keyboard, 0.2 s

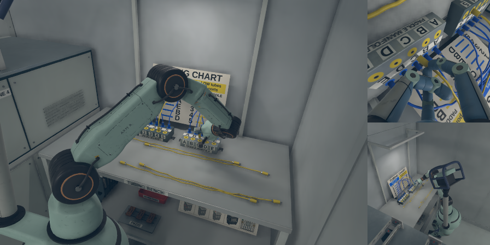R 107 621 1002, -38 58 72, -32 -82 48, 14, tips 0 28 100, 9 2 142, -8 1 142. Base. Camera 712, 2 49 87, 100 -4 0

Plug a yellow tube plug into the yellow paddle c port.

> f5 x13
